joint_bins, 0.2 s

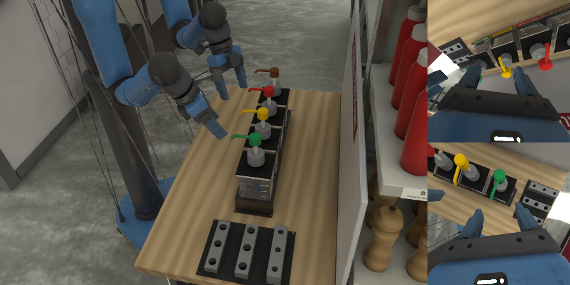R joints 33 -6 135 27 -112 130, 399 -308 318, 41 24 -88, 52 -86 1, 70. L joints -49 17 109 -5 -111 15, 406 -134 317, 24 -15 -96, 53 85 0, 70. Torso joints 826. Base. Camera 656 -1042 920, -26 71 -65, 96 26 -10

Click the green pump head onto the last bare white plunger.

done
